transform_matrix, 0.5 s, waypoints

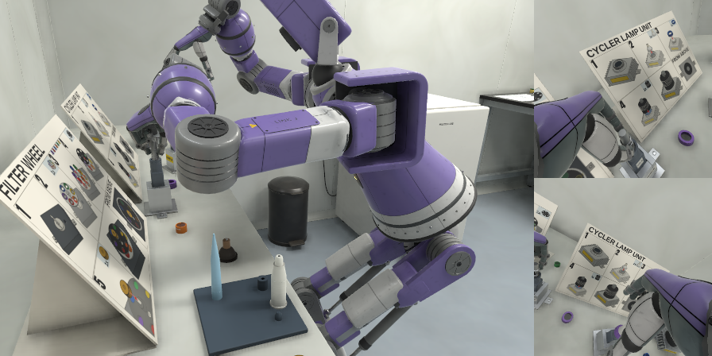R 454 -268 304, 0 0 -100, 100 0 0, 96, tips 15 -12 123, 21 106 124, 4 106 125, -13 107 122. L 527 -36 157, -6 -29 -96, -98 18 0, 7, tips 15 -31 124, 16 -62 125, 7 -45 63, -10 -43 56. Base. Camera 335 871 423, -8 -93 -36, -100 9 0
right matrix: 0.000 1.000 0.001 0.454 1.000 0.000 0.000 -0.268 0.000 0.001 -1.000 0.304; gripper: 0.096; thumb: 0.015 -0.012 0.123; index: 0.021 0.106 0.124; middle: 0.004 0.106 0.125; ring: -0.013 0.107 0.122
left matrix: -0.169 -0.984 -0.056 0.527 -0.941 0.178 -0.287 -0.036 0.292 0.005 -0.956 0.157; gripper: 0.007; thumb: 0.015 -0.031 0.124; index: 0.016 -0.062 0.125; middle: 0.007 -0.045 0.063; ring: -0.010 -0.043 0.056
base: 0.000 0.000 0.000

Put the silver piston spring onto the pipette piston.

left matrix: -0.169 -0.984 -0.056 0.519 -0.941 0.178 -0.287 -0.022 0.293 0.004 -0.956 0.212; gripper: 0.020; thumb: 0.015 -0.021 0.124; index: 0.015 -0.073 0.125; middle: 0.007 -0.043 0.066; ring: -0.010 -0.042 0.060
